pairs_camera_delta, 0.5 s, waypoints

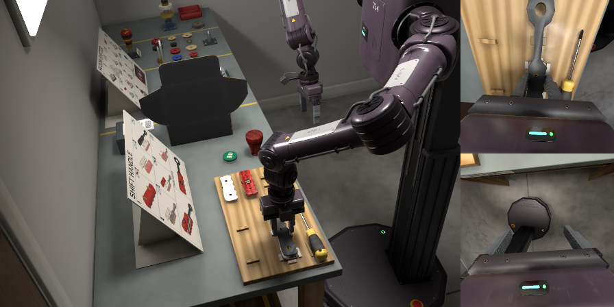R 287 -141 1615, 12 87 47, -23 -44 87, 110. L 146 210 1243, 10 78 62, 98 -20 9, 36. Base. Camera 1851, -10 -78 -62

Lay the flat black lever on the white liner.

R: position x=+0 y=+0 z=+0 rotation rx=-0.1 ry=+0.0 rz=+0.0 | L: position x=+1 y=+7 z=+5 rotation rx=+0.0 ry=+0.1 rz=-0.1 grip=+18 | base forward=+0 left=+0 turn_left=+0.0
